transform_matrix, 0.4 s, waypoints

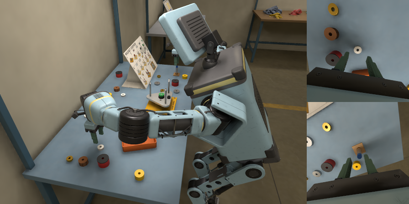R 405 -599 108, -2 0 -100, -10 -100 0, 37. L 582 312 80, 0 0 -100, 10 -100 0, 52. Base. Camera 94 932 774, 26 -79 -56, -95 -31 -1
right matrix: 0.995 -0.098 -0.016 0.405 -0.098 -0.995 0.001 -0.599 -0.016 0.001 -1.000 0.108; gripper: 0.037
left matrix: 0.995 0.098 0.003 0.582 0.098 -0.995 0.003 0.312 0.004 -0.003 -1.000 0.080; gripper: 0.052
base: 0.000 0.000 0.000

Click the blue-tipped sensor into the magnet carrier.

right matrix: 0.996 -0.092 -0.008 0.405 -0.092 -0.996 -0.002 -0.603 -0.007 0.003 -1.000 0.106
left matrix: 0.995 0.098 0.003 0.582 0.098 -0.995 0.003 0.313 0.004 -0.003 -1.000 0.080
